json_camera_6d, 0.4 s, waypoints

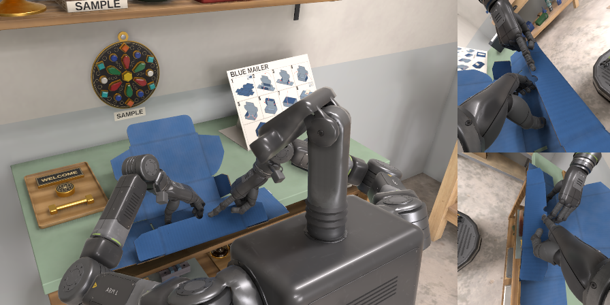R 56 174 1161, 14 86 49, -99 15 4, 0, tips 36 85 80, 35 150 87, 5 40 64, -10 37 58, -22 37 54. L -125 191 1154, -3 85 52, -89 21 -40, 70, tips 15 -4 124, 21 -89 125, 4 -89 125, -12 -90 122, -28 -91 109. Base. Camera 1569, 4 -86 -51
{"right": {"position": [0.056, 0.174, 1.161], "rotation": [0.041, 0.488, -0.872, -0.989, 0.145, 0.035], "gripper": 0.000, "thumb": [0.036, 0.085, 0.080], "index": [0.035, 0.150, 0.087], "middle": [0.005, 0.040, 0.064], "ring": [-0.010, 0.037, 0.058], "little": [-0.022, 0.037, 0.054]}, "left": {"position": [-0.125, 0.191, 1.154], "rotation": [0.455, 0.478, -0.751, -0.890, 0.211, -0.404], "gripper": 0.070, "thumb": [0.015, -0.004, 0.124], "index": [0.021, -0.089, 0.125], "middle": [0.004, -0.089, 0.125], "ring": [-0.012, -0.090, 0.122], "little": [-0.028, -0.091, 0.109]}, "base": [0.000, 0.000, 0.000]}

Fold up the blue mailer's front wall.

{"right": {"position": [0.069, 0.178, 1.137], "rotation": [-0.090, 0.357, -0.930, -0.987, 0.093, 0.131], "gripper": 0.000, "thumb": [0.035, 0.086, 0.080], "index": [0.018, 0.148, 0.091], "middle": [0.005, 0.040, 0.064], "ring": [-0.010, 0.037, 0.058], "little": [-0.022, 0.037, 0.054]}, "left": {"position": [-0.126, 0.205, 1.160], "rotation": [0.458, 0.468, -0.756, -0.889, 0.211, -0.407], "gripper": 0.066, "thumb": [0.015, -0.010, 0.125], "index": [0.021, -0.089, 0.125], "middle": [0.003, -0.095, 0.127], "ring": [-0.013, -0.090, 0.122], "little": [-0.027, -0.091, 0.109]}, "base": [0.000, 0.000, 0.000]}
